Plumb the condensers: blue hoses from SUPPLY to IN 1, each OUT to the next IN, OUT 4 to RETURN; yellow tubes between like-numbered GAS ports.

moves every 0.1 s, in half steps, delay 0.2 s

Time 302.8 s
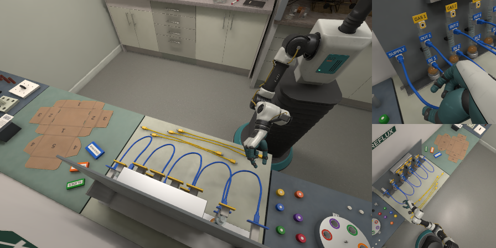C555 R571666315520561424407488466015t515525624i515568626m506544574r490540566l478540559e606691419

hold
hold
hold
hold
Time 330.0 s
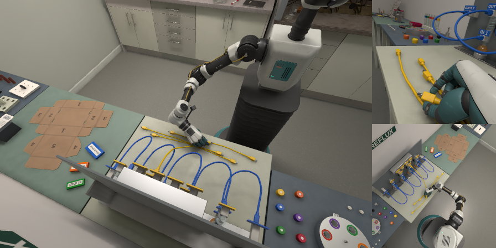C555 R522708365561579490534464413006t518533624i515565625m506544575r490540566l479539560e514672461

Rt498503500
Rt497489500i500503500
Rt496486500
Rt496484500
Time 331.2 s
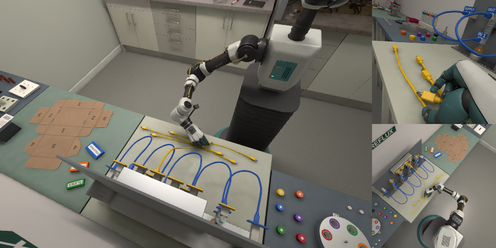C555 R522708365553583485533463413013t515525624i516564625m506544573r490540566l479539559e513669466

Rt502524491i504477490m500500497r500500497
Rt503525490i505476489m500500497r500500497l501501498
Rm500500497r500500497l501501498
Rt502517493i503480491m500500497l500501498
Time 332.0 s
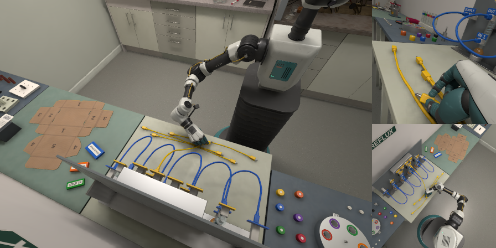C555 R522708365553583485534463414000t516538622i516556623m507544566r490540559l479541553e513669466

Rt499487503i498511502l500499505
Rt499487503i498513502r500500504l500500504
Rt499489502i499508501m499500502
Rt499488502i500502500r500500501
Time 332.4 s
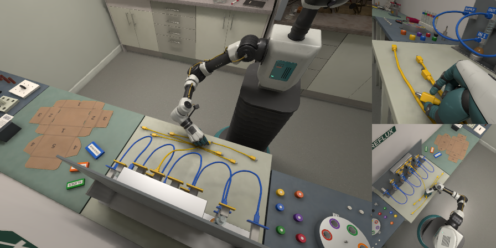C555 R522708365553583485534463413007t516532623i515565625m507544573r490540564l479539558e513669466

Rt498488502i500499500l500500501
Rt498487502i500498500
Rt498487502
R504494506t498486502
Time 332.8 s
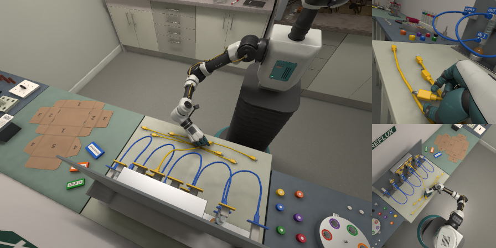C555 R522708364553583485534463413011t516530624i515569625m506543574r490540566l479539559e513669466

R503482512t498485502
R494468515t498488501
R478458514t498495500
R469458510t500506499
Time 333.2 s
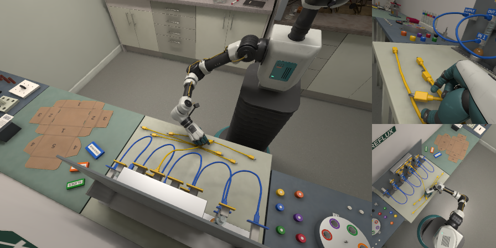C555 R522706366553583485534463413022t515518626i515568626m506543574r490540566l479539560e512667467

R468462508t501509499
R473470506t501508499
R483482503
R493490501t500502500
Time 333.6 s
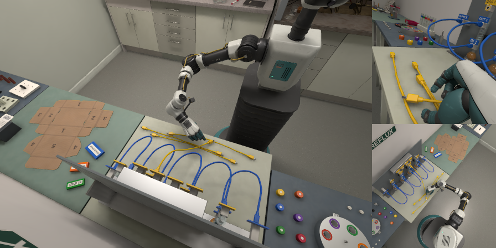C555 R515698368553583485534463413018t515523625i515568626m506543574r490540566l479539560e505655469

hold
hold
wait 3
R503498499
hold
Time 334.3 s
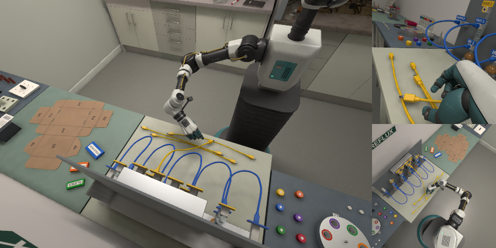C555 R513697369553583485534463413015t515525625i515568626m506543574r490540566l479539560e504653469

hold
R518504493500492500500
R538514488500482500500
R554524491501478498500
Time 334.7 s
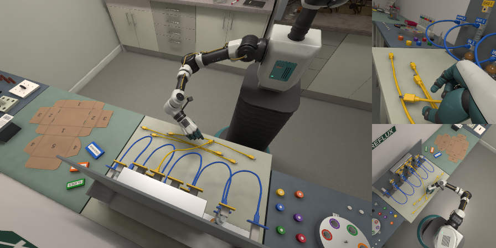C555 R514697368553583486534463414015t515525625i515568626m506543574r490540566l479539560e504653469

R556532496503480499500
R544534495502486501500
R525530493500492500500
R510524493
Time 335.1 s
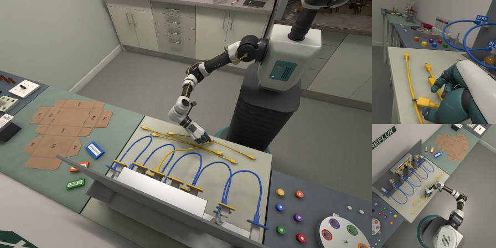C555 R524703367556583494546463419015t515525625i515568626m506543574r490540566l479539560e511667463

R503518493t500501500i500499500
R502510495t501507499i501494499m500500499l500500499
R502508496t498504500i500495500m501500500l500499500
R505506498t498503500i500495500l501500500
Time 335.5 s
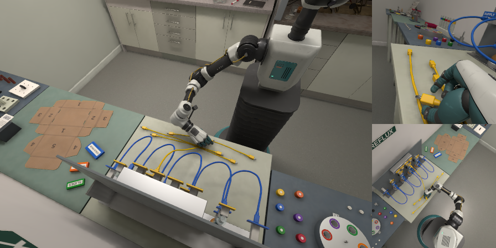C555 R526708366556583496548463420014t517527624i515568626m506543574r490540566l479539560e516674459

Rt497502500i500496500m500500501l500500501
R506502501i500495500
Rt497502500i499500500
Rt497500501i500501500
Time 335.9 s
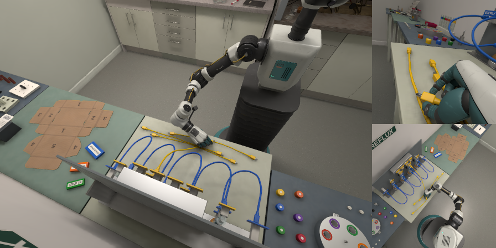C555 R526708365556583496548464420005t518532624i516562626m507543574r490540566l479539560e516675458

Rt498509497i502487496m500500498r500500499l500500498
Rt499520493i504476491m500500497r500500497l501500497
Rt501528488i506469486m500500497
Rm500500497r500500497l501501497
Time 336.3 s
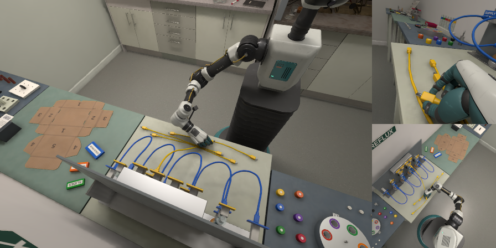C555 R526709365556583496548464420003t518534624i515560625m506543573r490540565l478539559e516675458

R502496501m500500497r500500497
R502478501i506471486m500500497l500500498
R503454499t501528488m500500497r500500497l500500498
R500432496500502500500
